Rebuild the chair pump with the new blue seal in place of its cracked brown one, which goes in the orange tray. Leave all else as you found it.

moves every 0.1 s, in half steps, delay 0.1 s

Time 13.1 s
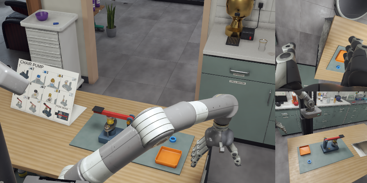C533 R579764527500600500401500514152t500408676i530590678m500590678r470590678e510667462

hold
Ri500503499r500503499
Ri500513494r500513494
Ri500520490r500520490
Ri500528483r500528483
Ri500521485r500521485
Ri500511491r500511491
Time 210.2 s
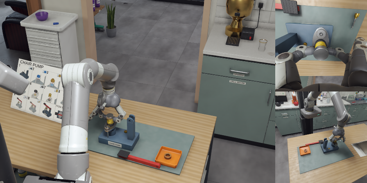C533 R463785621499600500407499536028t500472658i530606671m500523660r470595676e443669536

hold
Rm500487494
Rt500504498i500501500m500493497
Rt500499500m500499500
R501496498t500498500m500501500
R501492498t500497500i500500501m500503500
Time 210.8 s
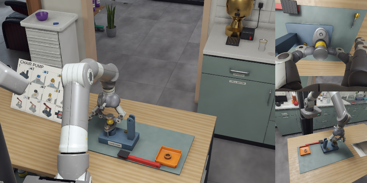C533 R463784621499600500407499536031t500470658i530606671m500525660r470595676e443668536

R500472500t500497500i500500501m500504500
R500448500t500492500i500505497m500509499r500510495e491484484
R505436493500506500500t500492500i500512492m500509499r500519489
R510438487500514500500t500496500i500514490m500506500r500520488
R520456478500524500500i500512491m500502500r500518488
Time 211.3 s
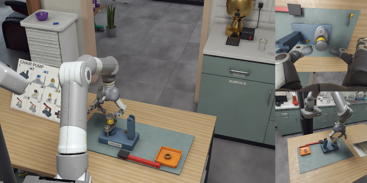C533 R463773620499600501408499539048t500463658i530614666m500534660r470608669e442665532

R524474471501532503500t500501500m500499500r500511492
R526486467501534503500i500505496m500499500r500507494
R527490465500534500500i500503497
R526492467502534501500r500503497
R526492467502534501500
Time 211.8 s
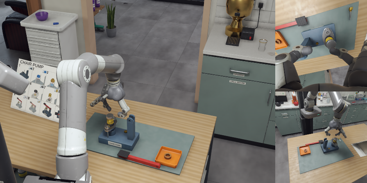C533 R470767612499600503424497565047t500463658i530623658m500534660r470623658e443659525

R526494467500536500500
R526494467502536501500
R526496467502534501500
R528494466502534501500
R528494468500534500500
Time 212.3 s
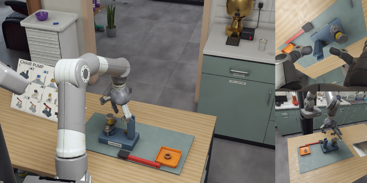C533 R478765602499600506454495588047t500463658i530624657m500534660r470625657e443653516

R525494469500534500500
R526496467502536501500
R526494467502536501500
R527494465502534501500
R526496467502534501500
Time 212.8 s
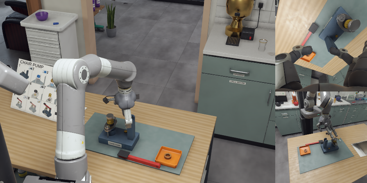C533 R486763593500600507486493599047t500463658i530624657m500534660r470625657e443650510

R526496467502534501500e493494484
R526498467500534500500e493494484
R523502468500534500500e500494485
R528508468502534501500e503494488
R526522467502534501500
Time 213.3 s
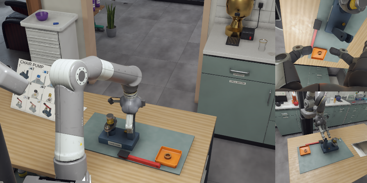C533 R492763584502600508517491598047t500463658i530624657m500534660r470625657e443648506

R525538469502534501500
R518566477500524500500
R512590485500514500500
R507600494
R501600498
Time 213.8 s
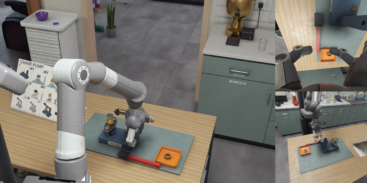C533 R497783578503600508539491592047t500463658i530624657m500534660r470625657e445652514

R498598499
R500590500
R500570500
R500548500
R498524499
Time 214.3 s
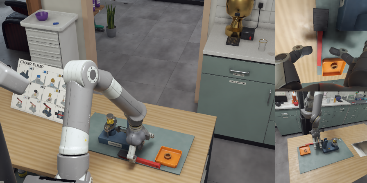C533 R497805578503600508539491592047t500463658i530624657m500534660r470625657e450661527

hold
hold
R500500500500502500500
hold
hold
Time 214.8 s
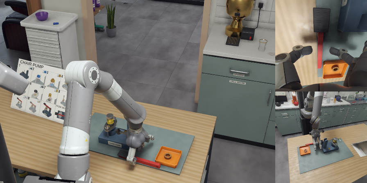C533 R497806578504600509540491591047t500463658i530624657m500534660r470625657e450661528

R500518500500498500500t500503500m500496500
R500534500t500504500m500495500
R499536502m500495500
R498526499t500506500m500495500
R499512497t500506500m500495500
